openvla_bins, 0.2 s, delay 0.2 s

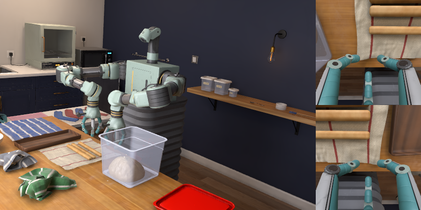R -364 150 1767, -8 96 25, -26 -27 93, 49, tips 0 -32 146, 28 16 147, -28 16 147. L -218 201 1628, -9 96 25, -96 -15 22, 49, tips 0 33 147, 28 -16 147, -28 -16 147. Base. Camera 1579, 9 -96 -25

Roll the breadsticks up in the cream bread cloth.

127 134 129 128 128 129 87 128 128 128 128 128 128 128 128 128 128 133 130 128 128 128 87 128 128 128 128 128 128 128 128 128 128 128 128
